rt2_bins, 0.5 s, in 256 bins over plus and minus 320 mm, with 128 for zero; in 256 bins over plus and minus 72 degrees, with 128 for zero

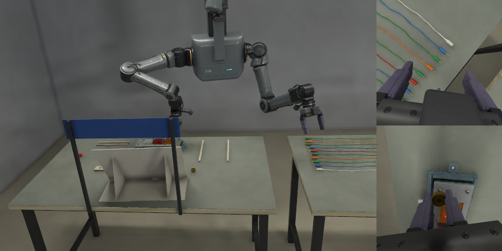R 248 -289 88, 0 0 -100, 99 11 0, 24. L 552 434 186, 39 14 -91, 34 -94 0, 94. Base. Camera 2117 -220 958, -91 0 -40, 3 100 -7

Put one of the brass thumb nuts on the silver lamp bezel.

0 128 128 126 128 128 128 215 128 128 128 128 128 128 0 128 128 128
